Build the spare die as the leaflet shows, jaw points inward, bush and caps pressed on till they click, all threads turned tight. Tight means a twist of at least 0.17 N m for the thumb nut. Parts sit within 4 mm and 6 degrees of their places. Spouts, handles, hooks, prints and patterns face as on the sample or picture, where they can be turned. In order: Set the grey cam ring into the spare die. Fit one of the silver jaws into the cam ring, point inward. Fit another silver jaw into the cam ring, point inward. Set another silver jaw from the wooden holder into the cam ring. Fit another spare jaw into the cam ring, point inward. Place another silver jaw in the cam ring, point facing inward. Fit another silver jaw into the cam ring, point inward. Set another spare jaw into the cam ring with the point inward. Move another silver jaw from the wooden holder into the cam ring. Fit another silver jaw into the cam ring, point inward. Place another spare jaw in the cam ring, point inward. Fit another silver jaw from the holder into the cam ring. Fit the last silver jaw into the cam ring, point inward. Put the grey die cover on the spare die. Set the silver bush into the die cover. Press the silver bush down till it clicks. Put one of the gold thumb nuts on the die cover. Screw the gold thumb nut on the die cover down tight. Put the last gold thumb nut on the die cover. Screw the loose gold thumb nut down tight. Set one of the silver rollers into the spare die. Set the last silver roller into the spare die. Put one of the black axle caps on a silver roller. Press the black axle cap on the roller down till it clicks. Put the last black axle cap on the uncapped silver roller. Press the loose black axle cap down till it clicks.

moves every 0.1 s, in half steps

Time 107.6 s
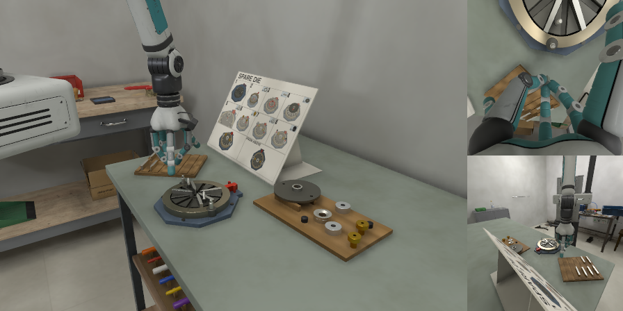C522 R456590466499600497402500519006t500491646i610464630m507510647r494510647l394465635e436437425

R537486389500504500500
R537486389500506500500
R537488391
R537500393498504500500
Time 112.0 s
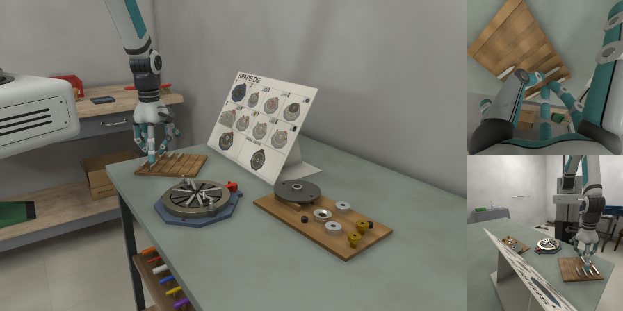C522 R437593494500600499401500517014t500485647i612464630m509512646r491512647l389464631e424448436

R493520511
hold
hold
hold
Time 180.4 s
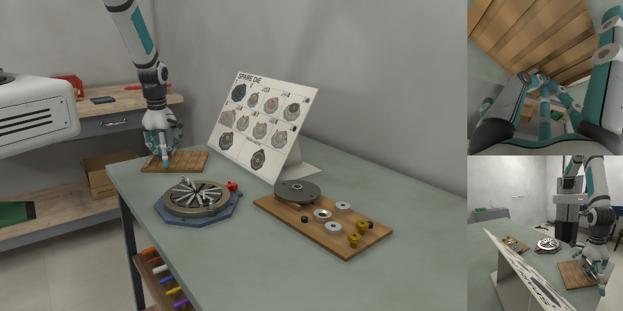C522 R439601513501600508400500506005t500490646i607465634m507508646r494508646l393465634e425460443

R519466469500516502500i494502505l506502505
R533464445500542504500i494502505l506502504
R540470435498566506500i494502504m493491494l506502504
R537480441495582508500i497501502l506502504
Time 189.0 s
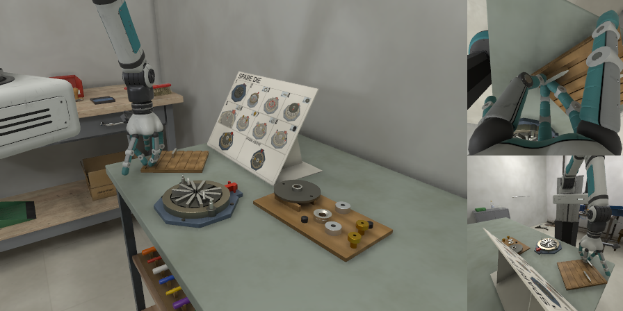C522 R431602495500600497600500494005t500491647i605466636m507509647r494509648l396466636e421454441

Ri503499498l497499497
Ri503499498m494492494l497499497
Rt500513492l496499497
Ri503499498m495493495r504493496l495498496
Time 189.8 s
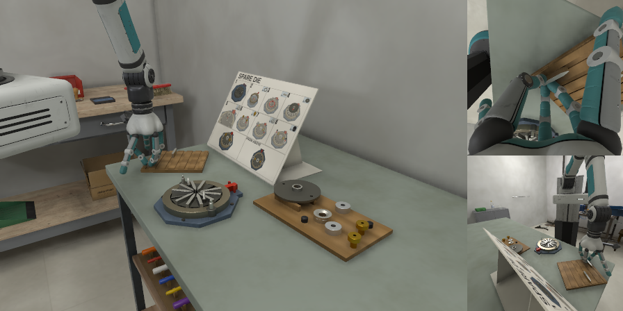C522 R431601495500600496600500494005t500491647i607465634m507510647r493509648l390464631e421454441

R507466487500502500500
R519454463500508500500
R529452436500520500500
R539462419500540500500
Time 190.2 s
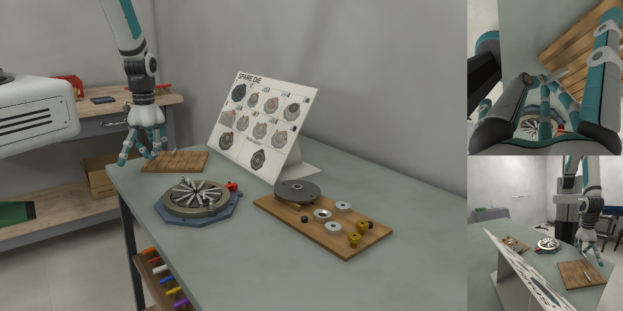C522 R436592485500600497598500482005t500491646i607465635m507510647r493509648l390464631e423445435

R544476411502558500500
R544484407500566500500
R544486407500568500500
R544488407500568500500
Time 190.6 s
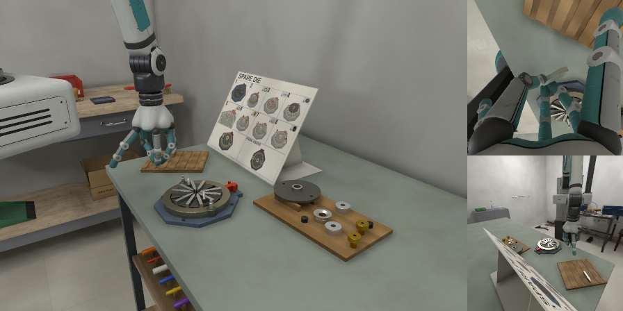C522 R444589468498600498582500443005t500491646i607465635m507510647r493509648l390464631e430436426

R544488407500568500500
R544490407498568500500
R544492407498566502500
R544502411500552500500
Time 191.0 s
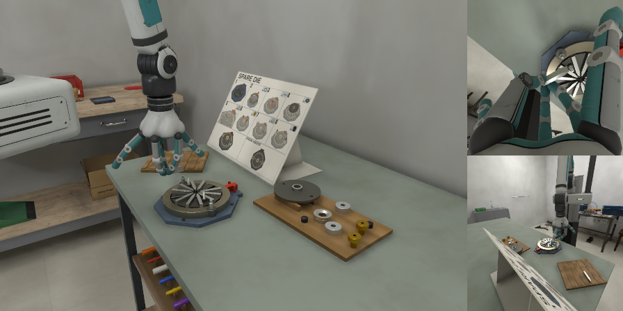C522 R455587446496600499538501408005t500491646i607465635m507510647r493509648l390464631e437430416

R539514417500534500500
R527528442498518500500
R515536467
R505524486
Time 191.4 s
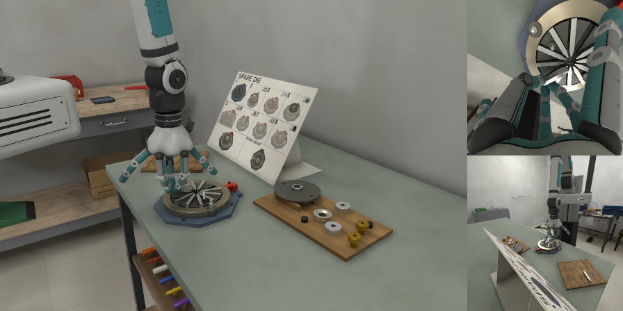C522 R460594435496600499527500404005t500491646i607465635m507510647r493510648l390464631e445432414

hold
R500498498
hold
hold
hold
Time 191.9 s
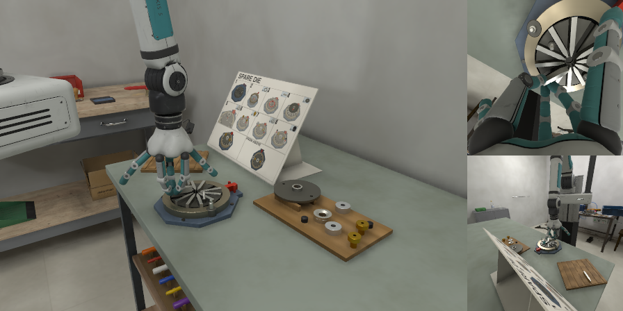C522 R460594435497600499527500404005t500491646i607465635m507510647r493510648l390464631e446433415

hold
R500500498
hold
hold
hold
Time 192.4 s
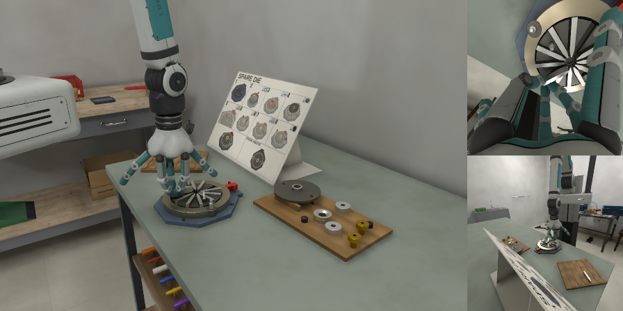C522 R460594435497600499527500404005t500491646i607465635m507510647r493510648l390464631e446433415

R498508500494498499500
R498516502488496497500
R498516502
R498512498
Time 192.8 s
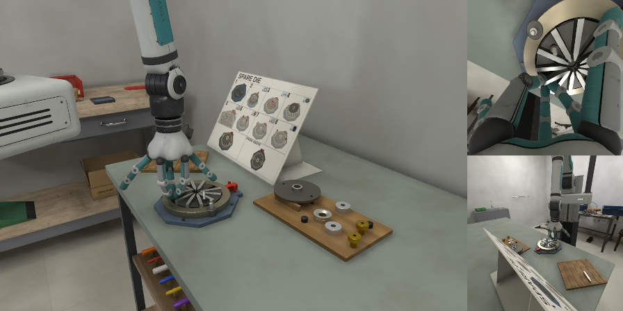C522 R459597436498600493529494405006t500491646i607465635m507510647r493510648l390464631e446436418

R500506496500500498500
hold
Ri503499498m496494496l498500498
hold
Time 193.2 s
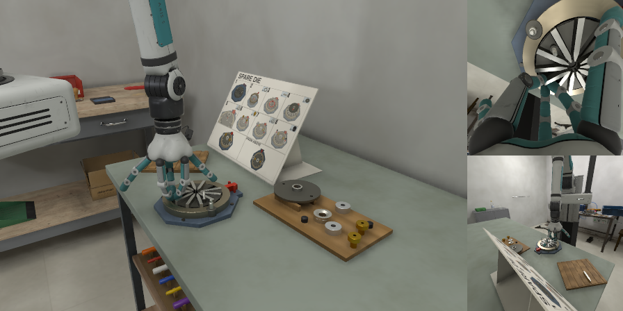C522 R459598436499600493529494405005t500491646i608465634m506510647r493510648l389464630e446437419

hold
Ri502499498
Ri502499498m496493496r503495497
R498500498i502499498m496494497
hold
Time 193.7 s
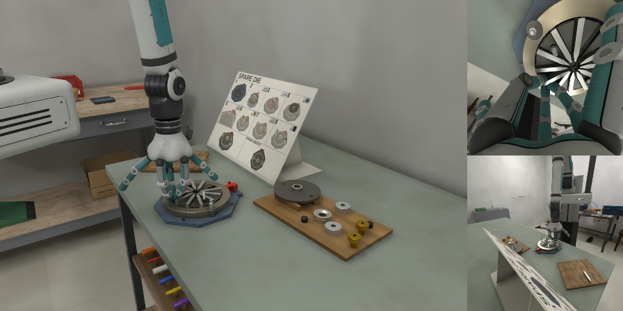C522 R459598436499600493529494405006t500492646i610464631m507510647r493510648l388464629e446437419

hold
R498502496500498502500t500509495i502500498m497495498r502496498
Rt500503498i500500499m499498499r501498499
Rt500499500i499500501m500501500r500501500
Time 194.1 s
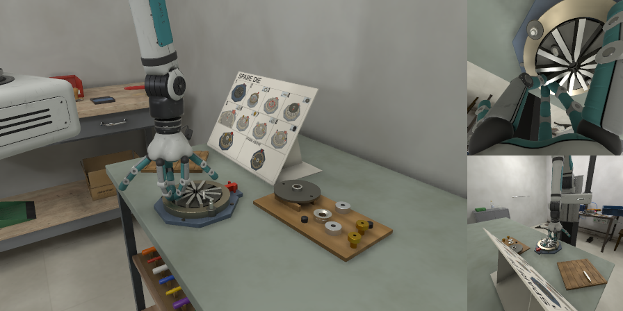C522 R459598436498600493530494405006t500491646i612464630m507511648r493511648l388464629e446437419

Ri499500501m501501500
Rr499501500
Rt500499500m501502500r499501500
Rt500497500m502504500r498502500
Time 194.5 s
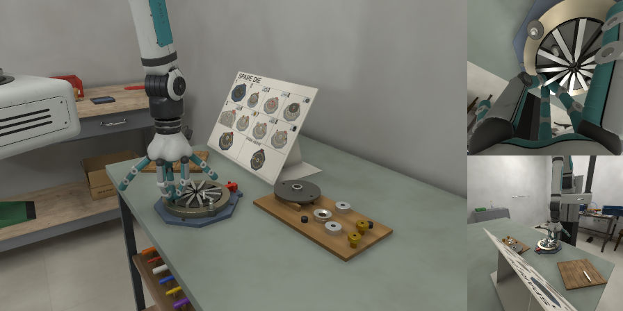C522 R459598436498600493530494405009t500490646i611464631m507511647r492512648l388464629e446437419

R500498496500502500500t500495500m503505501r498503500
R500484502t500495500m504505501
R497470514500498500500m503503501
R492462544502492500500t500499500i501500500m500499499r500500499
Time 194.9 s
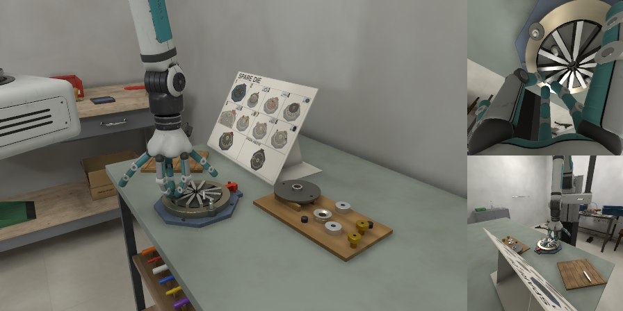C522 R459595437498600493530494405018t500486646i611464631m510516648r490514648l388464629e444435418

R486462575504482500500i501500499m499497499r501499499
R482476597506462502500i501500499r501498499l500500501
R481490609508444503500i501500499m499497499
R482496613508436501500
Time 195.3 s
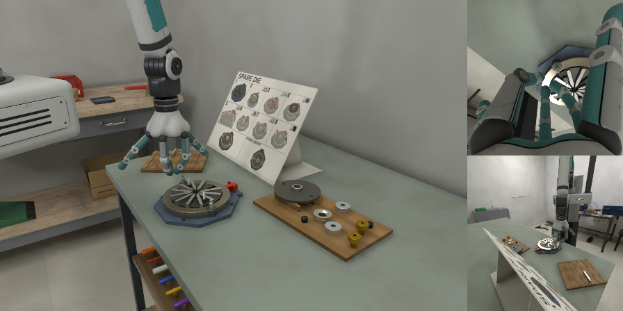C522 R456590457499600496554498416015t500485646i609464632m509513647r491513647l387463629e437435422

R482498613510434501500i503499498l500499500
R481498611510434501500i504499497l500500499
R481498609510434499500i502499498
R481498611510432497500
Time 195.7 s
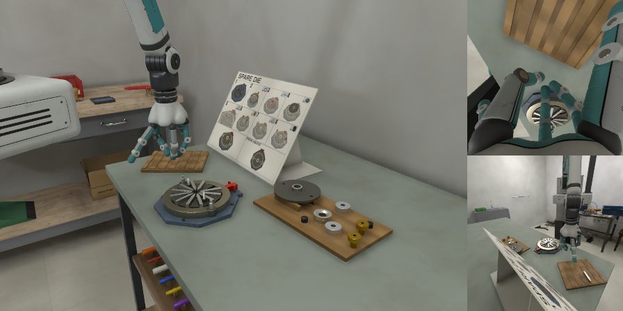C522 R452590483500600502588501453014t500485646i613463629m509512646r491513647l388464630e432441429

R481500611510434497500l499500499
R481506609508448497500l500500501
R483514601508462497500l499500500
R488526571506480499500
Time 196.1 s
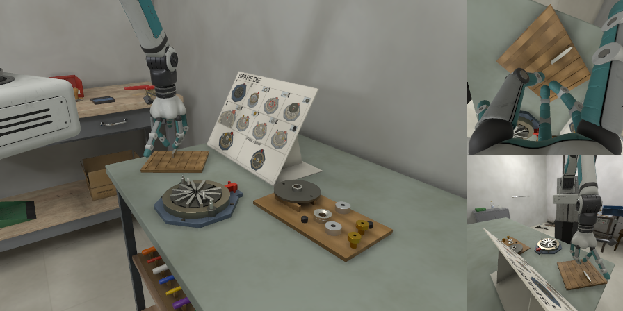C522 R448592507500600508600500491014t500485646i613463629m509512646r491513647l386463628e429452438

R495530538502494500500
R499520514
R500504502502500500500
R500498496
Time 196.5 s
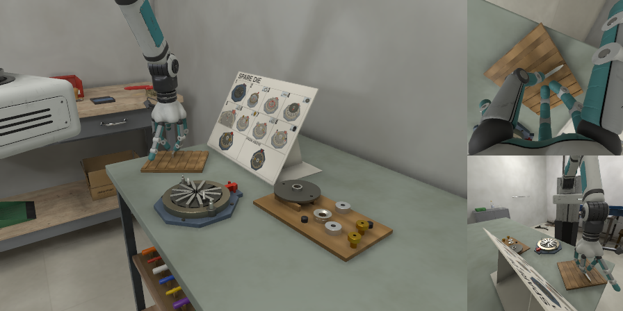C522 R447596513500600508600500494014t500485646i613463629m509512646r491513647l388464630e428458441

hold
Rl498499498
hold
R502498496
Rl500500499
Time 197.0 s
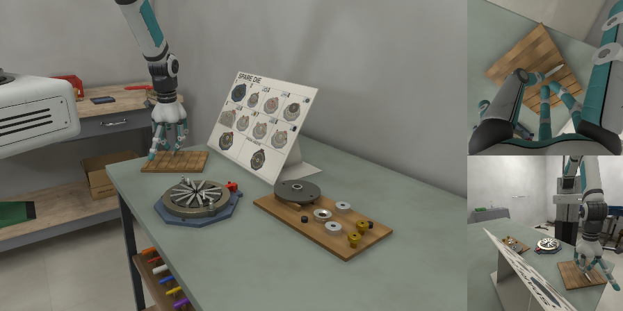C522 R447596512500600509600500494014t500485646i613463629m509512646r491513647l387463629e429458441

hold
hold
R500512496
R500526496l500500501
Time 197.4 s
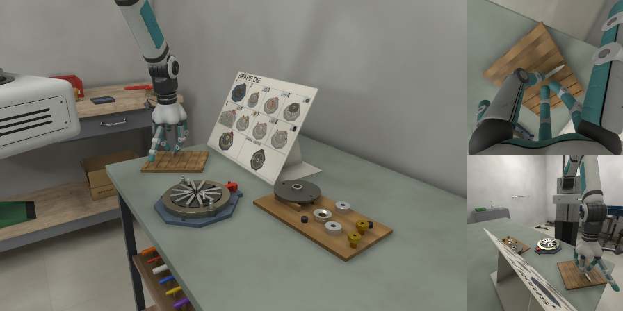C522 R447598512500600508600500494014t500485646i613463629m509512646r491513647l388464629e429459441

R502526496
R502514498l500500501
R500506498
hold
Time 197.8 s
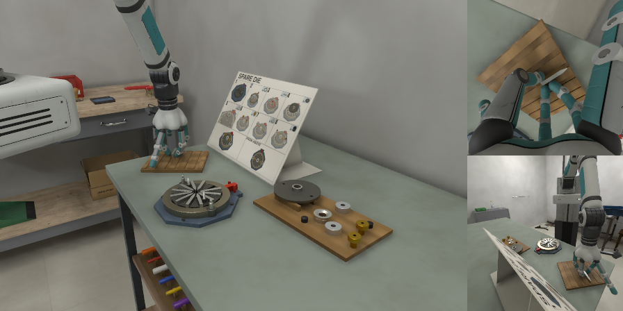C522 R447602512500600509600500494014t500485646i613463629m509512646r491512647l388464630e429462442

hold
Rt500501500m499499500r501498499
Rt500504500m497496500r503495499
hold
Rt500504500m497496500r503496500
Rt500499500m497496500r501500500
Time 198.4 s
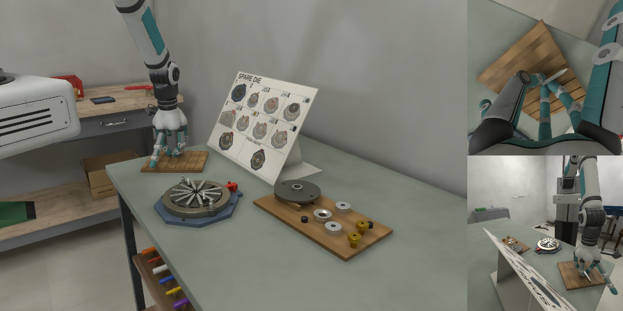C522 R447602512500600509600500494008t500488647i613463629m507510647r493509647l388464630e429462442

Rt500501500m498498500r501499500
Rt500506497i499501501m497496497r503496497
Rt500511494i496502504m494493494r506492495l503501502
R500496496t500514492i493503506m492490492r508490493l506502505
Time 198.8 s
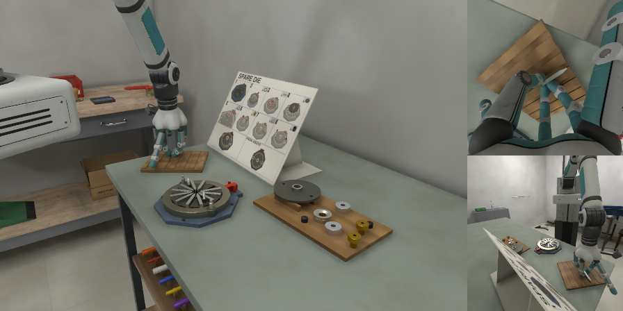C522 R447602512500600509600500494006t500489647i612464630m507508647r493508647l389464631e429462442

R505478492i494502505l508502506
R509460483500498500500i494502505l506502504
R524452458500480498500i494502505l503501502
R538454433498458498500i494502505
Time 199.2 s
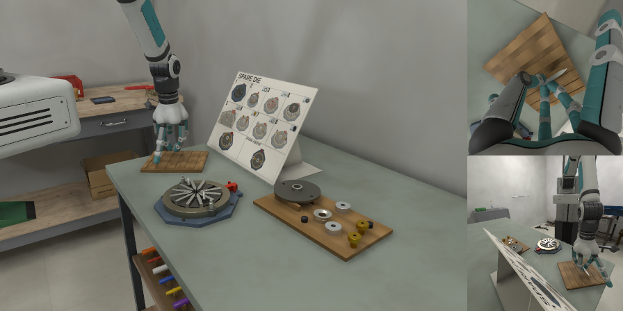C522 R449595508500600509600500500005t500490646i605466636m506508647r494508647l402468641e430455439

R542466425496436498500i494502504r508490493
R540482431494418498500
R536490435494412498500
R535492437496410498500i497501502l497499498
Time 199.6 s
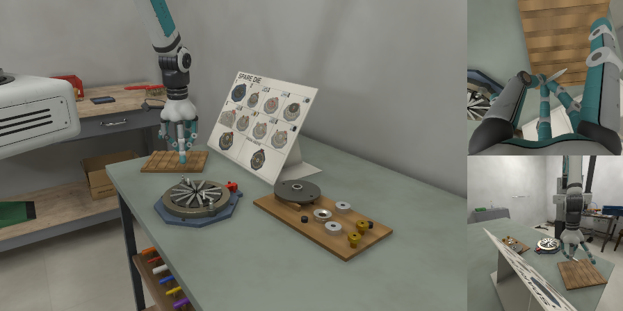C522 R458590493498600505584499554004t500490646i598468641m506508647r494508647l403469642e436447432

R535490437496410498500i495501503
R535490437496410500500
R535490437496410500500
R537492437498410502500
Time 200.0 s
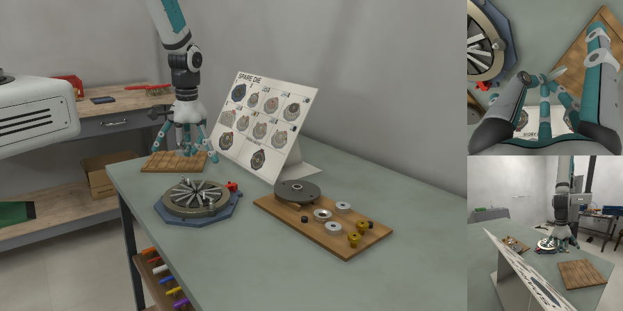C522 R465589479497600501532500595004t500490646i594469643m506508647r494508647l402468642e441442427

R535492437498410502500
R535492437498410504500
R536492435498410504500
R538494433498412504500
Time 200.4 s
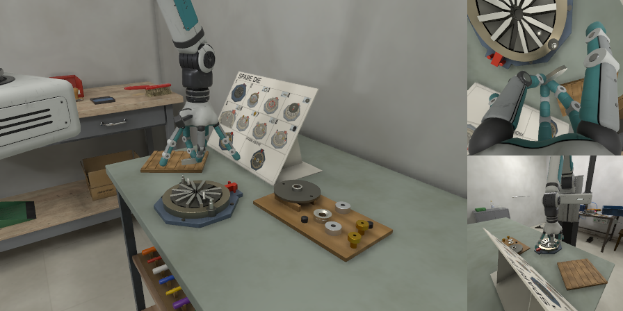C522 R473588466495600497466501594004t500490646i594469643m506508647r494508647l402468641e446439421

R542502427500422504500
R543514421499438506500
R533528441500466504500
R519536465498488500500
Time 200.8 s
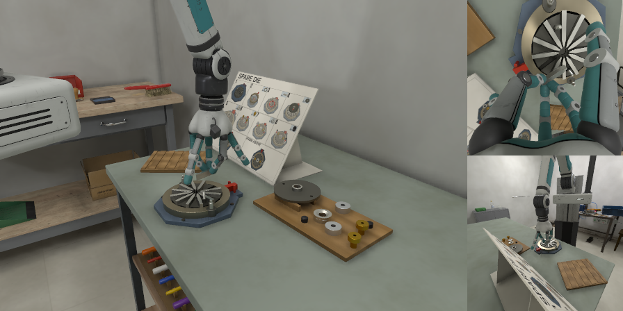C522 R481591451493600494428499570004t500490646i594469643m506508647r494508647l402468641e453440416

R507524487
R501508494
hold
hold
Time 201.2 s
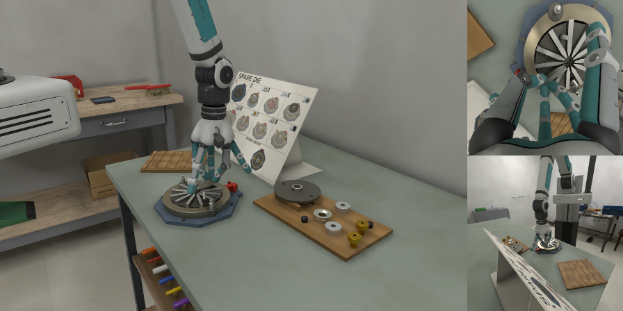C522 R482594449494600493428500569004t500490646i594469643m506508647r494508647l402468641e454442417

hold
hold
R498498500m493492494
R498498502
hold
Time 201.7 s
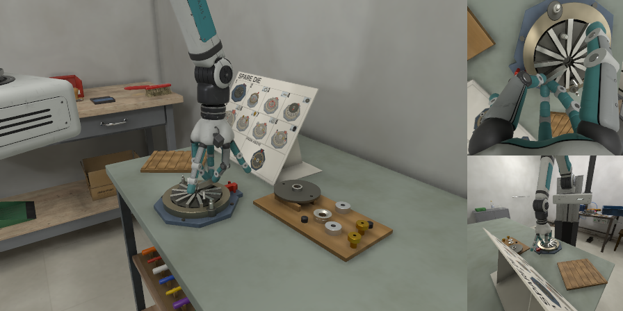C522 R482594450494600493428500569004t500490646i594469643m506508647r494508647l402468641e454442417

R500498498
hold
hold
R500508498
R500516498502502500500
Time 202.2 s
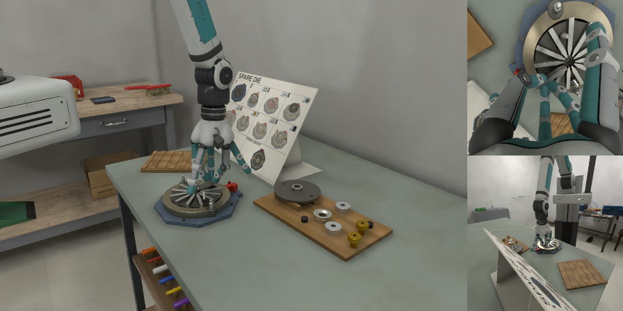C522 R482595450494600493428500569004t500490646i594469643m506508647r494508647l402468641e454443417

R500518498
R500514498
Rr509490492
hold
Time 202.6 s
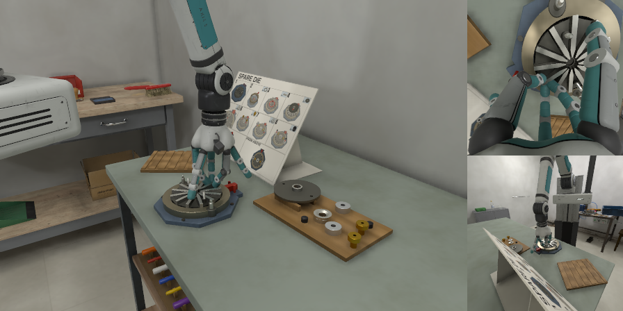C522 R482598450494600494428500570004t500490646i594469643m507508647r494508646l402468641e456445418

hold
hold
Rt500510495m494494496r506493495l499500499
Rt500503498m498498498r502498498l499500500
Rt500499500m500501500r500501500
